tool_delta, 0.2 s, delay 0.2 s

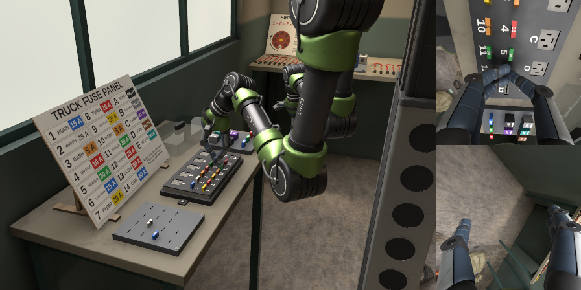R 282 570 1520, -12 78 61, -31 -61 73, 126, tips 0 -75 146, 12 74 147, -12 74 147. L -7 519 1079, 0 100 1, -93 0 37, 0, tips 0 6 145, 12 -5 146, -12 -5 146. Base. Camera 572, 0 41 91, 100 0 0

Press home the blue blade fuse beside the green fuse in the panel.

R500500501i500500500m500500500 L515501483500500500500t500498499i500501500m500501500
